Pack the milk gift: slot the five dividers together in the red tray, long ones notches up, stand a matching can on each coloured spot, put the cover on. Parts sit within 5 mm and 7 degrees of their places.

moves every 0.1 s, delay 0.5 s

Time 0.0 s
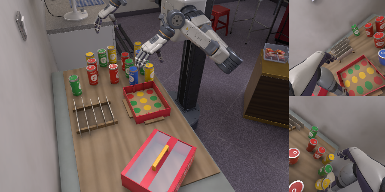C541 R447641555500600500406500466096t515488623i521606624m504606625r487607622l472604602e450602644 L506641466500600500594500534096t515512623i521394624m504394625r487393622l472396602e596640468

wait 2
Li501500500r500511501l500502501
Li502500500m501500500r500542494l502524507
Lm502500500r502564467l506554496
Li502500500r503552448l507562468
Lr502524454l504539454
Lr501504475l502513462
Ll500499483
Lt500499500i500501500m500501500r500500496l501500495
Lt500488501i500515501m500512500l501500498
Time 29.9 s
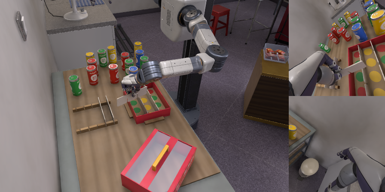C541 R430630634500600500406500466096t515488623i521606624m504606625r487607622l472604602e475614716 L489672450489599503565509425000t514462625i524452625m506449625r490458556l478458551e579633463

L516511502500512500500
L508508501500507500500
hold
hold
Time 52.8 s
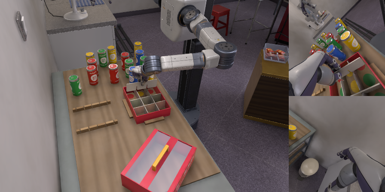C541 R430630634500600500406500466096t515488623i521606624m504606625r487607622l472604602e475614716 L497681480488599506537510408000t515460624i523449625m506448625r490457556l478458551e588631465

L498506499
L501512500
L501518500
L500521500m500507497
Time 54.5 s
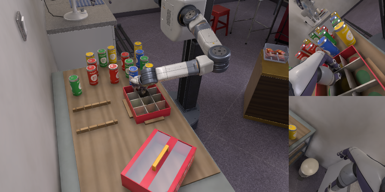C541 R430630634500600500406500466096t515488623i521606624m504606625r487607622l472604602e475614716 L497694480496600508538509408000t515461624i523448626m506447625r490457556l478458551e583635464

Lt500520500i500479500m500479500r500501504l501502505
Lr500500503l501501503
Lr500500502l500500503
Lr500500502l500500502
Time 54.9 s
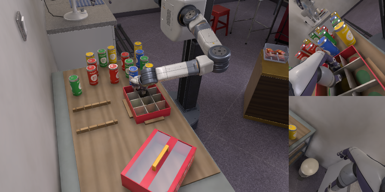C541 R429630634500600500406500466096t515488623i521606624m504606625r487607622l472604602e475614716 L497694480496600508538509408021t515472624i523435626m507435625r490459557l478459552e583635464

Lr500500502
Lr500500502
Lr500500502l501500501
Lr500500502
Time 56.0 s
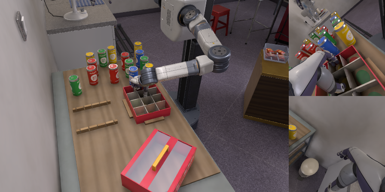C541 R429630634500600500406500466096t515488623i521606624m504606625r487607622l472604602e475614716 L497693480496600509538509408062t515492624i524415626m507415625r490460566l479460559e583635464

L465474531498482499500
L461484534499482498500
L459492536499482498500e466507497
L458497536499482498500
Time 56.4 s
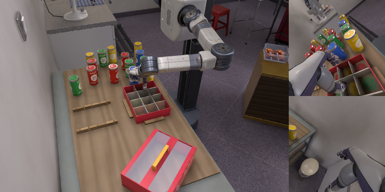C541 R430630634500600500406500466096t515488623i521606624m504606625r487607622l472604602e475614716 L493677482496600506551507415062t515492624i524415626m507415625r490460566l478461560e585632464

L458499537499482499500
L458502537499482499500
L463503533499484499500
L470505527499487498500
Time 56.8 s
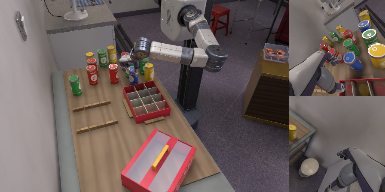C541 R430630634500600500406500466096t515488623i521606624m504606625r487607622l472604602e475614716 L478670496498600503571504430062t515492624i524415626m507415625r490460566l478461560e574635463

L480504518499491499500
L491503508500495500500
hold
hold
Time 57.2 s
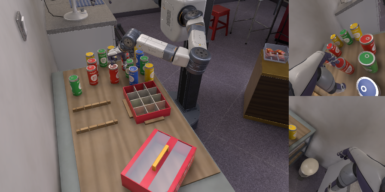C541 R429630634500600500406500466096t515488623i521606624m504606625r487607622l472604602e475614716 L461670510499600501586501449062t515492624i524415626m507415625r490460566l478461560e555638464

hold
L500508499t500498500i500502500m500502500
L500516499t501494500i500501500m500503500
L500520499t500498500i500502500m500502500
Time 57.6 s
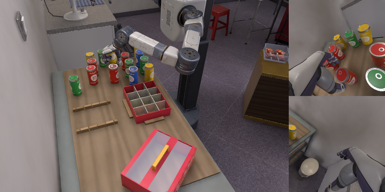C541 R429630634500600500406500466096t515488623i521606624m504606625r487607622l472604602e475614716 L456671515500600500590500457062t515492624i524415626m507415625r490460566l478461560e549639466

L500519499t500493500i500502500m500503500r500500499l501500499
L500512500t500502500i500501500m499500500r500500501l501500500
L500505500t500502500m500499500r500500501
Lm500499500
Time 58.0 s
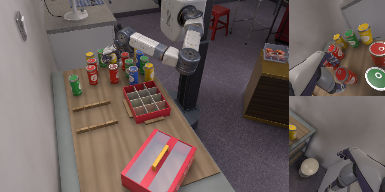C541 R429630634500600500406500466096t515488623i521606624m504606625r487607622l472604602e475614716 L456674515500600500590500457059t515490624i523416626m507416625r490460566l478461560e549640466

hold
hold
Lt500495500i500504500m500505500r500500499
L500501500
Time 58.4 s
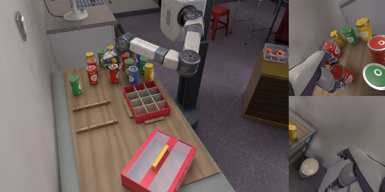C541 R429630634500600500406500466096t515488623i521606624m504606625r487607622l472604602e475614716 L456679515500600500590500457057t515489624i523417626m506417625r490460566l479461560e550642466

Lt500495500i500504500m500505500
Lt500496500i500505500m500505500
Lt500496500i500505500m500505500
Lt500501500i500503500m500500499
Lt500493499i500503499m500502499l500500499
Lt501486498i499506499m500506499r500500497l500500498
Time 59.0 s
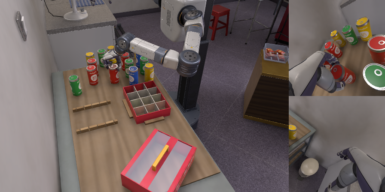C541 R429630634500600500406500466096t515488623i521606624m504606625r487607622l472604602e475614716 L456679515500600500590500457049t515485625i523421626m506422625r490460566l479461560e550642466

Lt501480496i499509498m500509498l500500497
L500497500r500500497
L500485499t501480496i499511498m500510497r500500497l501499497
L501469498m500510498r500500497
L507455494r500500497l501499498
L514448488t502481497r500500497l500500498
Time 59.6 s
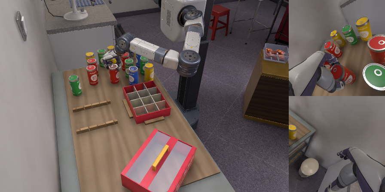C541 R429630634500600500406500466096t515488623i521606624m504606625r487607622l472604602e475614716 L456679515500600500590500457046t515484624i524423626m506423625r490460564l479461558e550642466

L522450480
L529458472r500499497l500500498e527480494
L534468466e538483494
L538476463
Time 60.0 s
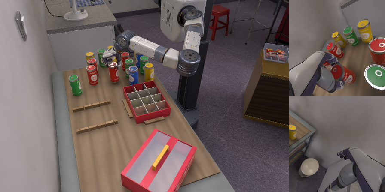C541 R429630634500600500406500466096t515488623i521606624m504606625r487607622l472604602e475614716 L456672514500600500590500457045t515483624i524423625m506423625r490460561l479460555e550639466

L540484462r499499499l500499499
L541489460
L541493460
L542496459r500498499l500499499
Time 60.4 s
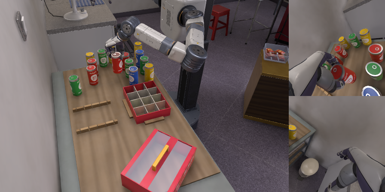C541 R429630634500600500406500466096t515488623i521606624m504606625r487607622l472604602e475614716 L466653505500600500590500457045t515484624i524424625m506424625r490460558l479460553e561631463

L542498459
L542499459
L542499460
L542499459
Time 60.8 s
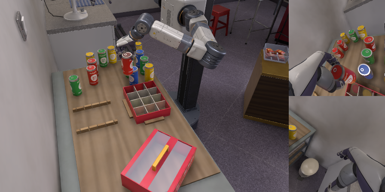C541 R429630634500600500406500466096t515488623i521606624m504606625r487607622l472604602e475614716 L482647489500600500590500457045t515484624i524424625m506424625r490459557l478459552e581627463

L542499460e528494512
L541500460e525498512
L536499466
L527499474
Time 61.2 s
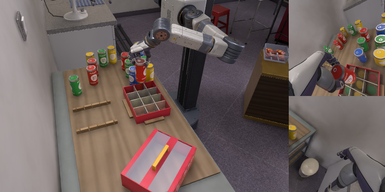C541 R430630634500600500406500466096t515488623i521606624m504606625r487607622l472604602e475614716 L500647472500600500590500457045t515484624i524424625m506424625r490457556l478458551e599623468

L515499485
hold
hold
hold
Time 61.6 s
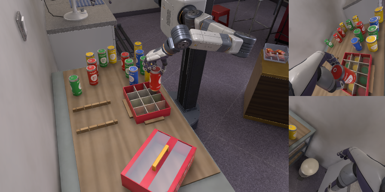C541 R430630634500600500406500466096t515488623i521606624m504606625r487607622l472604602e475614716 L517647455500600501590501457045t515484624i524424625m506424625r490457556l478458551e609621473

hold
L501511501498500500500
L501524501498500501500
L501535501
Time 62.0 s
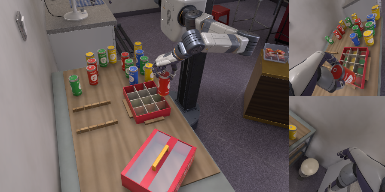C541 R429630634500600500406500466096t515488623i521606624m504606625r487607622l472604602e475614716 L522647450500600501590500457045t515484624i524424625m506424625r490457556l478458551e611620474

L500538500
L500533500
L500525500499500500500
L500518500
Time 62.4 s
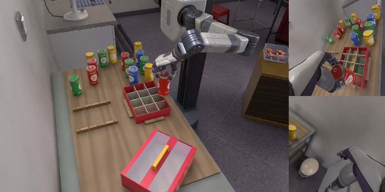C541 R429630634500600500406500466096t515488623i521606624m504606625r487607622l472604602e475614716 L522650450500600499590500456045t515484624i524424625m506424625r490457556l478458551e612620475

L501516501
L501520501
L500524500
L500522500
